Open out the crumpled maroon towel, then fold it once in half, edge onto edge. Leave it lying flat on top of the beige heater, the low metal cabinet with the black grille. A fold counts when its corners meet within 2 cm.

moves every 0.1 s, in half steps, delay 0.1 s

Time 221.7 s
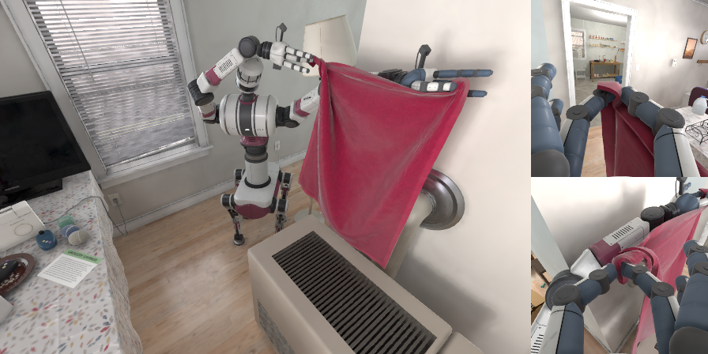C535 R544540497595517474473501404000t500490644i523578645m500505647r477578645e429577536 L612540398517480403401500483000t500509644i523423645m500496647r477422645e576575526

hold
hold
hold
hold
hold
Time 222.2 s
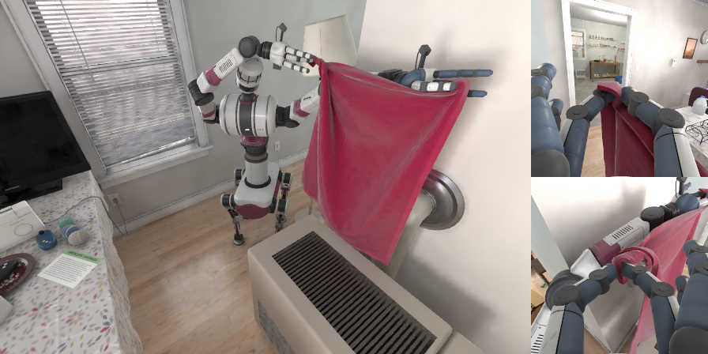C535 R544540497595517474473501404000t500490644i523578645m500505647r477578645e429577536 L612540398517480403401500483000t500509644i523423645m500496647r477422645e576575526

hold
hold
hold
hold
hold
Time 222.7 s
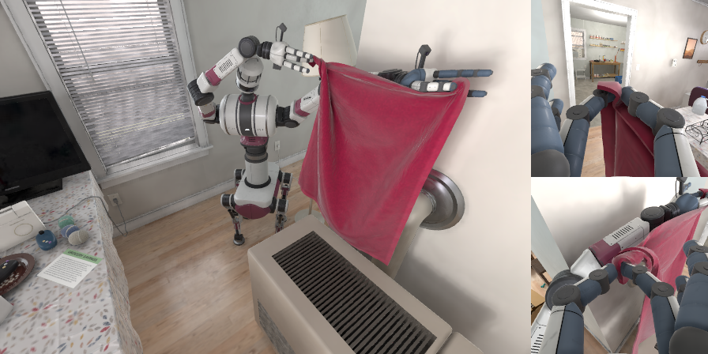C535 R544540497595517474473501404000t500490644i523578645m500505647r477578645e429577536 L612540398517480403401500483000t500509644i523423645m500496647r477422645e576575526

R499500504 L503502500504498501500
R503502507 L507504500506498502500
R508506510497500500500 L509506501509496501500
R510508510 L515510503510494502500
R510512510 L512512504512496504500
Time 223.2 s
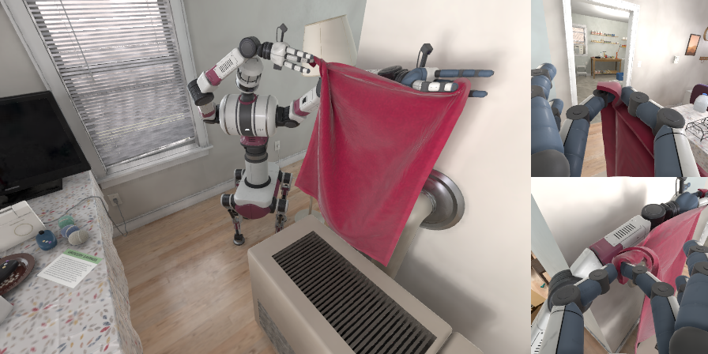C535 R545541498595517473473500404000t500490644i523578645m500506647r477578645e429577536 L613541399518484403402500482000t500509644i523423645m500496647r477422645e573574525

R505516506 L509516501512498504500
R500520503 L501522498513500502500
R494522498 L496526492512504501500
R484522491500500500500 L486526488506508502500
R474522484 L477526481500510503500
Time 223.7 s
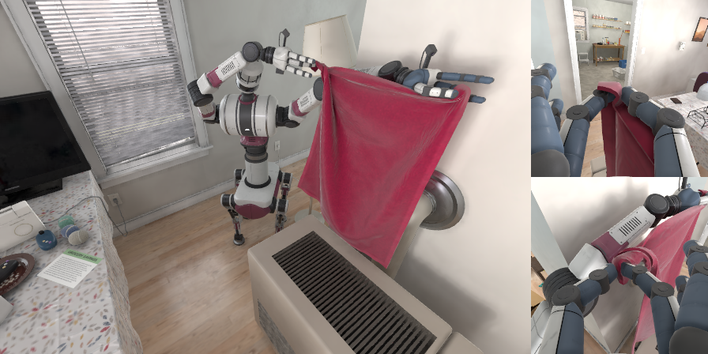C535 R546545499595517473473499404000t500490644i523578645m500506647r477578645e427578535 L615545399519495402402501481000t500509644i523423645m500496647r477422645e570574523

R463522479500502500500e461508490 L467526474493514500500
R455520471 L458524469488518499500
R448518466500502500500 L452524464486518500500
R447516468499502502500 L450518463481516499500
R444518468 L448520466481514499500e513536475
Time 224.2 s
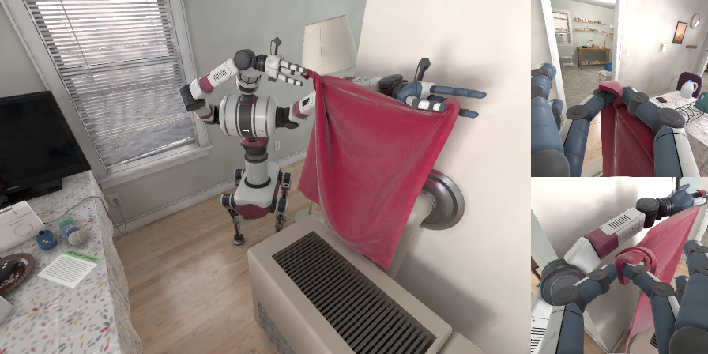C535 R537551492594517472471500404000t500490644i523578645m500505647r477578645e418582532 L606551392506489401400500494000t500509644i523423645m500496647r477422645e573579521

R445520467502502501500 L449522465481510499500
R446526465 L450530463486508500500
R450534467502502501500 L454538465489508502500
R453542470 L455544466
R455548474499502502500 L457548470498506499500
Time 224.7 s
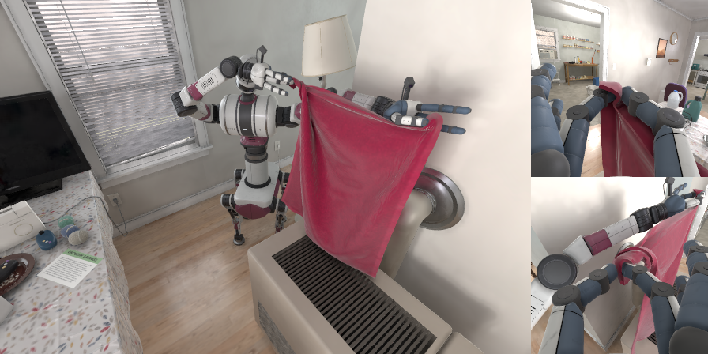C535 R524557484594517470469500405000t500490644i523578645m500506647r477578645e408589530 L593557384498476403400500502000t500509644i523423645m500496647r477422645e576588516

R457554475 L458554473501506498500
R457558475500502503500 L458558473503506500500
R458560473 L462562471504506501500
R458558476500502503500 L461560473504506501500
R458558476500502503500 L459560474504504501500
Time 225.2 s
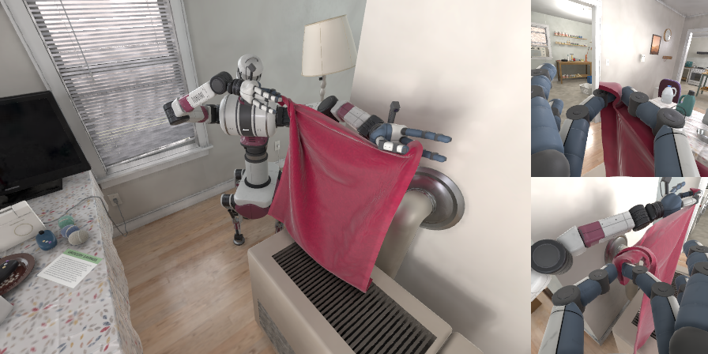C535 R514570477593518468467500405000t500490644i523578645m500505647r477578645e398598527 L583571377494478403400500506000t500509644i523423645m500496647r477422645e574595511

R460558477 L461558475503504500500
R468550480500500503500 L466548479503504500500
R474536484 L474536482503504500500
R485518494500500503500 L486518492
L494506498
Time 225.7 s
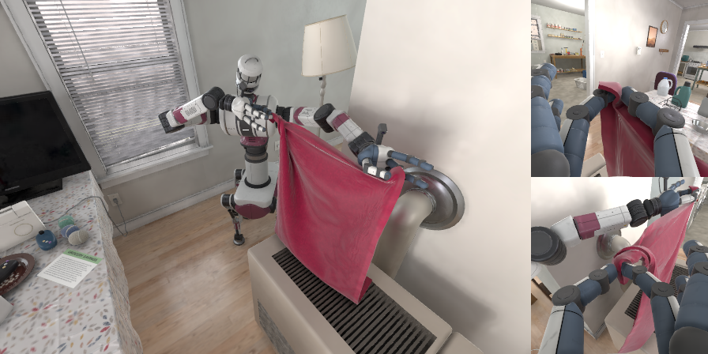C535 R505583471592520467466499406000t500490644i523578645m500505647r477578645e391608527 L574584371491481402400500509000t500509644i523423645m500496647r477422645e569602507

hold
hold
hold
R500500500506508509500
R502500501511516520500
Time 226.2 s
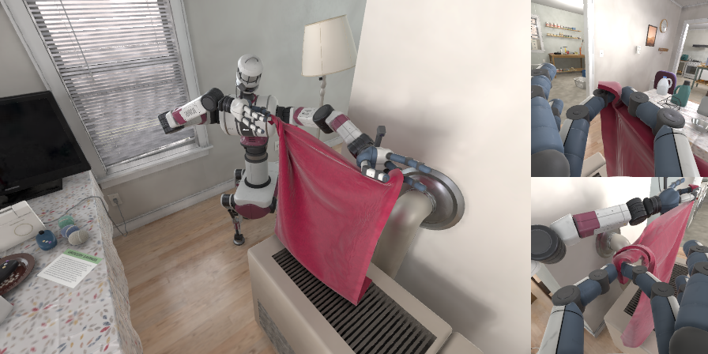C535 R505584471592521467466500406000t500490644i523578645m500505647r477578645e390608527 L574585371491482402400500510000t500509644i523423645m500496647r477422645e569602506

R503498502512518525500
R502498501512520525500 L497502500
R500500497514520525500
R501500498514520525500
R503498500513520526500
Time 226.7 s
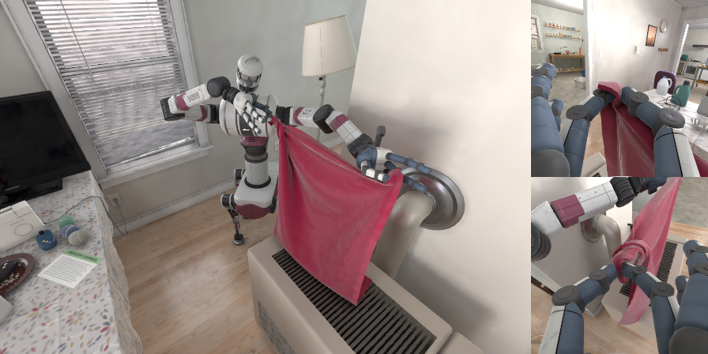C535 R505584470580541457452501412000t500490644i523578645m500505647r477578645e395592531 L574585371490482402400500510000t500509644i523423645m500496647r477422645e569602506

R503498500517522521500
R498500499539538493500
R498500499561554465500
R497500500571562450500
R499498502574564447500
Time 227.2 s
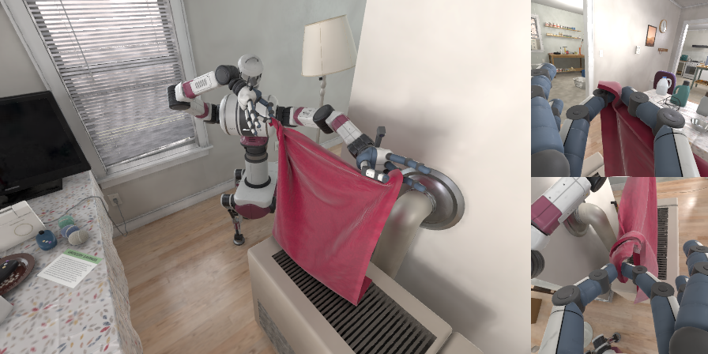C535 R505585470567557452428533439000t500490644i523578645m500505647r477578645e403581535 L573585370490481402400500510000t500509644i523423645m500496647r477422645e569602506

R499498502575564445500
R498500499577564446500e501480516
R498500499577564446500
R500498500575564445500
R499498502574566447500
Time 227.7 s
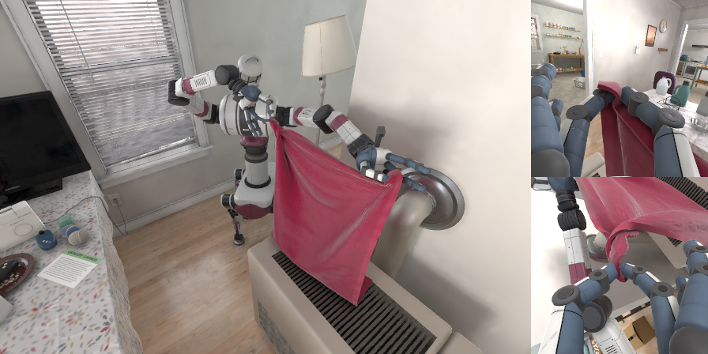C535 R506584470567557452446581522000t500490644i523578645m500505647r477578645e403577538 L574585370490481402400500510000t500509644i523423645m500496647r477422645e569602506

R499500502569560450500
R499500502544538468500
hold
R498500499504504498500
hold
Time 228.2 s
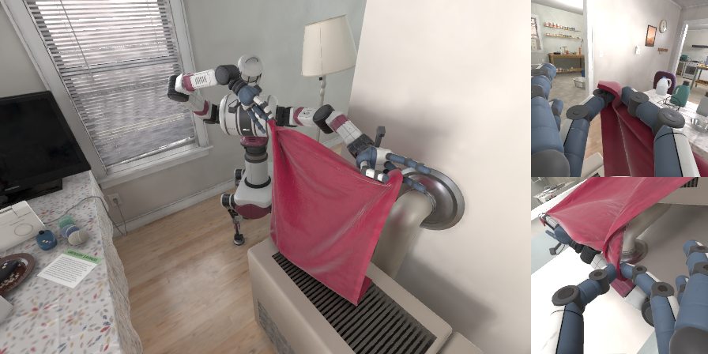C535 R505585470567557452485573566000t500490644i523578645m500505647r477578645e403574540 L574585371490481402400500510000t500509644i523423645m500496647r477422645e569602506

hold
hold
R500500500529524479500
R499498502560552456500
R500498503574564447500
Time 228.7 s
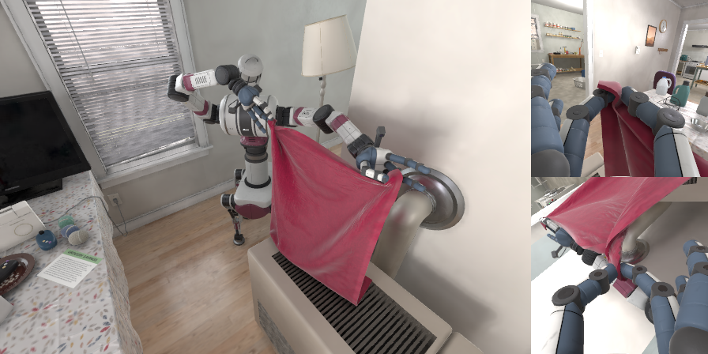C535 R505585469566557452494568573000t500490643i523578645m500505647r477578645e404574541 L573585370490481402400500510000t500509644i523423645m500496647r477422645e569602506

R500498503575564445500
R502500501575564445500e509472526
R500500500575564445500e507480517
R499498502574564447500e504490508
R499500502570560449500e501500498 L502498501
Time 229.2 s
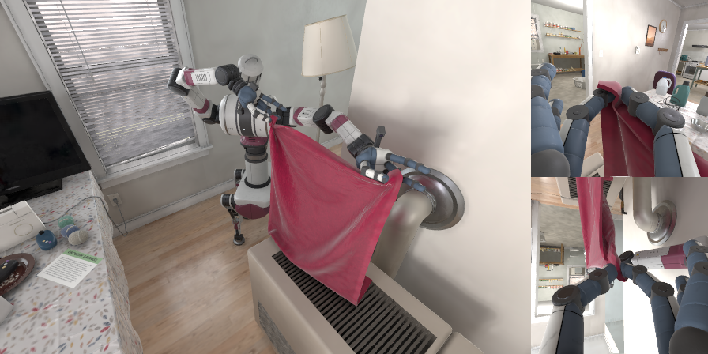C535 R506584470567557452560497580000t500490643i523578645m500505647r477578645e405568546 L574585371490481402400500510000t500509644i523423645m500496647r477422645e569602506

R504492505546538466500 L505492503
R510482510519516484500 L511482508497498500500
R517468517506504492500 L520468514
R524460522504500491500e508500499 L526462518497498500500
R529450525505500486500e508502496 L533454523497496500500
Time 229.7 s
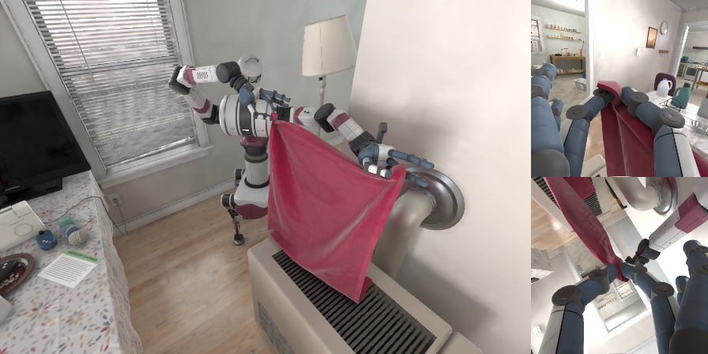C535 R508581471568556452573455551000t500490643i523578645m500505647r477578645e407566547 L576581372491480402400500509000t500509644i523423645m500496647r477422645e571601507

R534444528504500483500e514496500 L538446526496496499500
R538438534504500483500 L541440529496496499500
R539438535504502483500 L541440529496496499500
R537440531506502485500e522494503 L539442527496496499500
R536444532506500485500e521498498 L539446527497496500500
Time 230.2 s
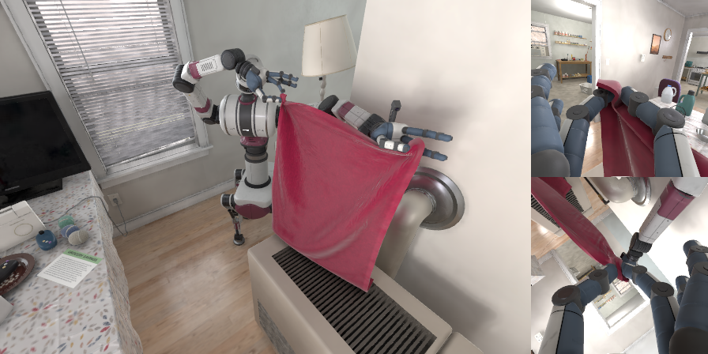C535 R518565480575547453566442548000t500490644i523578645m500505647r477578645e413564548 L587566379495477403400500505000t500509644i523423645m500496647r477422645e576592514

R535450530506500485500 L541452526499496502500
R537454531504500483500 L539458525500494500500
R534460531503498485500 L539462525503494500500
R534464531505498486500 L539466525506494499500
R533470530504498488500 L534470524506494499500
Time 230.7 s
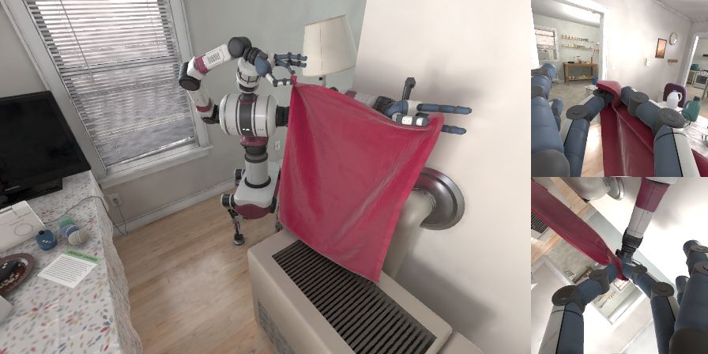C535 R527553487580540455559433545000t500490643i523578645m500505647r477578645e417563549 L596555386498477403400500502000t500509644i523423645m500496647r477422645e576586517

R534476528502498490500 L533476523506494499500
R532480527502498490500 L534482521507492500500
R531484526504498491500 L532484520509490501500
R529486525503498492500 L531486519509488501500
R529490525502496494500 L528490519510488500500
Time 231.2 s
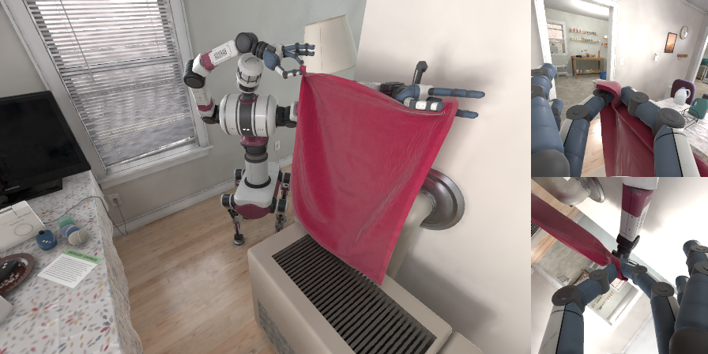C535 R536547494584534458552426543000t500490644i523578645m500505647r477578645e423561551 L605549392504484401400499496000t500509644i523423645m500496647r477422645e575580521

R528494522502496494500 L529492518510488500500
R525496520502496494500 L527492517510488500500
R522496518501498496500 L524494514509488501500
R520496517500498497500 L518494513507490500500
R515498513500498497500 L515496510506492499500
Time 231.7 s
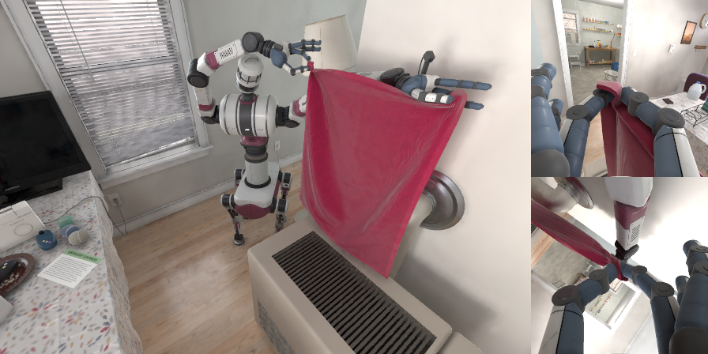C535 R544545499587530460547423543000t500490644i523578645m500505647r477578645e427560553 L613547398514493401401500486000t500509644i523423645m500496647r477422645e572575524

R510498510 L508498506503494500500
L504500501
R500500503
hold
hold
